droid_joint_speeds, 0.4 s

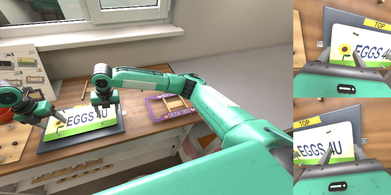R joints 70 13 -73 102 73 -97 85, 501 69 50, 0 15 -99, -1 -99 -15, 74. L joints 79 66 -83 118 90 -82 51, 500 301 48, 1 -16 -99, 1 -99 16, 74. Torso joints 513. Base. Head -16 48. Camera 131 -20 522, 64 -19 -75, -28 -96 0

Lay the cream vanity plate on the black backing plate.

[0.00, 0.00, -0.01, 0.00, -0.01, 0.00, 0.00, 0.35, -0.01, 0.00, 0.00, 0.00, -0.01, 0.01, -0.01, 0.34, 0.000, 0.000, 0.000, 0.000, 0.00, 0.00]
